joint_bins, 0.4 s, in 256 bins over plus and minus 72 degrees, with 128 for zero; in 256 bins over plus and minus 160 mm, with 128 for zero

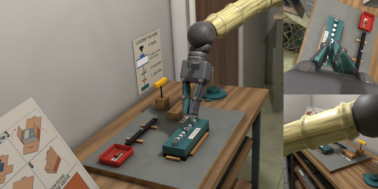R joints 126 49 64 125 -58 -52 -26, 581 -52 123, 1 48 -88, 100 -1 0, 11. Torso joints 519. Base. Camera 191 883 568, 48 -80 -36, -87 -48 -10

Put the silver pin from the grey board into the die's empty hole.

127 128 128 129 125 128 130 0 128 128 128 128
